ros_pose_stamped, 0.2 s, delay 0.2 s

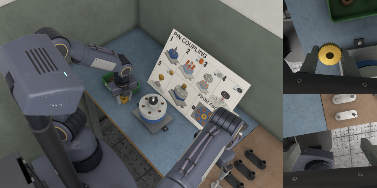R 351 -230 276, 0 0 -100, 0 -100 0, 110. L 328 241 81, 0 -1 -100, 98 -18 0, 38. Base. Camera -32 -420 1133, 34 49 -80, 82 -57 0
right_pose: {position: {x: 0.3510, y: -0.2300, z: 0.2765}, orientation: {x: -1.000, y: 0.000, z: 0.001, w: 0.000}}
right_gripper: {position: 0.1100}
left_pose: {position: {x: 0.3283, y: 0.2405, z: 0.0805}, orientation: {x: 0.769, y: 0.639, z: -0.002, w: 0.002}}
left_gripper: {position: 0.0384}
base: {forward: 0.0000, left: 0.0000, turn_left: 0.000}

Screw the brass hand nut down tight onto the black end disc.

right_pose: {position: {x: 0.3512, y: -0.2296, z: 0.2765}, orientation: {x: -1.000, y: 0.000, z: 0.001, w: 0.000}}
left_pose: {position: {x: 0.3585, y: 0.2043, z: 0.1466}, orientation: {x: 0.477, y: 0.879, z: 0.000, w: 0.002}}
left_gripper: {position: 0.0250}
